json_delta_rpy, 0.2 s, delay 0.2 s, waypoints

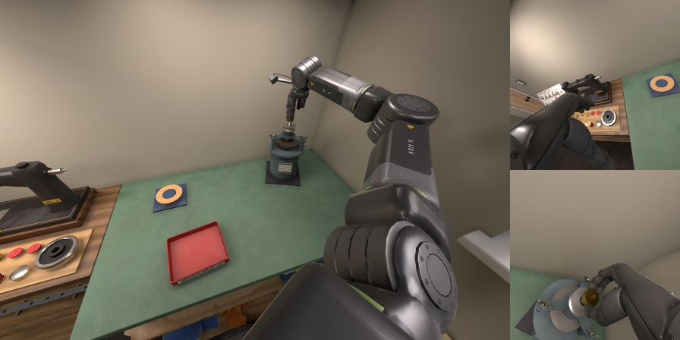R 471 -675 324, 0 0 -100, 66 -75 0, 25, tips 15 26 124, 24 67 125, 6 65 125, -10 42 56, -22 42 51. L 530 146 418, 0 0 -100, -100 0 0, 96, tips 15 12 123, 21 -106 124, 4 -106 125, -13 -107 122, -28 -104 102. Base. Head -44 40. Camera 58 -62 648, 54 -53 -65, -69 -72 1

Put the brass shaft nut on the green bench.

{"right": {"position": {"x": -34.7, "y": -36.0, "z": 20.0}, "rotation": {"roll": -0.1, "pitch": 0.0, "yaw": -0.3}, "grip": 0.11, "thumb": {"thumb_x": 1.0, "thumb_y": 11.7, "thumb_z": -2.9}, "index": {"index_x": -1.0, "index_y": -6.3, "index_z": -1.5}, "middle": {"middle_x": 0.5, "middle_y": -5.0, "middle_z": -1.7}, "ring": {"ring_x": -0.1, "ring_y": -0.2, "ring_z": 0.5}, "little": {"little_x": 0.3, "little_y": 0.0, "little_z": -0.1}}, "left": {"position": {"x": 0.7, "y": -0.8, "z": -0.1}, "rotation": {"roll": -0.1, "pitch": -0.1, "yaw": 0.0}}, "base": {"forward": 0.1, "left": -0.3, "turn_left": 0.0}}
